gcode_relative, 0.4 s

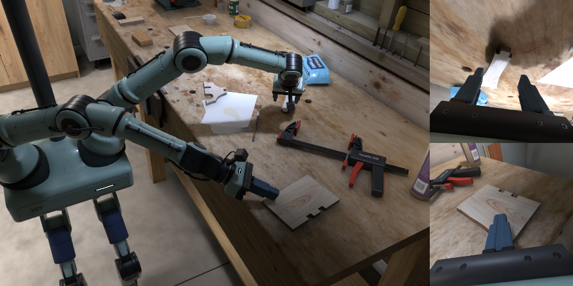R 419 460 37, 54 74 -40, 81 -59 0, 0. L 60 749 49, -45 36 -82, -62 -79 0, 62. Camera 964 23 744, -70 35 -62, 44 90 0

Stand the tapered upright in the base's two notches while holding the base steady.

T2 G91 G1 X0.8 Y0.1 Z-1.5 A0.2 B0.2 C-0.7 S61.9
